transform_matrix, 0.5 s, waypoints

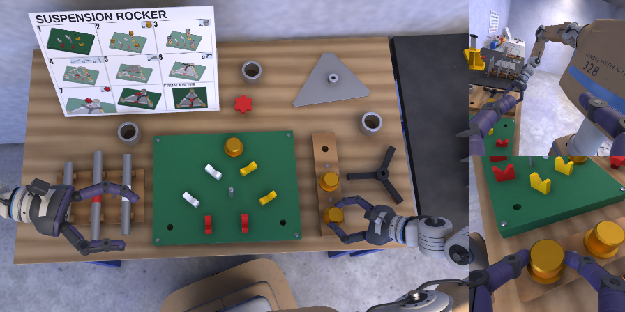R 245 -345 60, 52 56 -64, 73 -68 0, 33, tips 0 -25 145, 0 24 146. L 346 83 395, -49 -87 -7, -83 45 33, 72, tips 0 45 146, 0 -44 147. Base. Camera 175 -52 1159, 26 -10 -96, -36 -93 0
right matrix: 0.438 0.732 0.523 0.245 0.473 -0.682 0.558 -0.345 0.765 0.003 -0.644 0.060; gripper: 0.033; thumb: 0.000 -0.025 0.145; index: 0.000 0.024 0.146
left matrix: 0.254 -0.832 -0.493 0.346 -0.221 0.446 -0.867 0.083 0.941 0.330 -0.070 0.395; gripper: 0.072; thumb: 0.000 0.045 0.146; index: 0.000 -0.044 0.147
base: 0.000 0.000 0.000

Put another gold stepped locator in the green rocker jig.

right matrix: 0.443 0.731 0.518 0.252 0.471 -0.682 0.559 -0.316 0.763 -0.003 -0.647 0.093; gripper: 0.018; thumb: 0.000 -0.008 0.140; index: 0.000 -0.002 0.136
left matrix: 0.253 -0.832 -0.493 0.346 -0.220 0.447 -0.867 0.083 0.942 0.328 -0.070 0.395; gripper: 0.074; thumb: 0.000 0.046 0.145
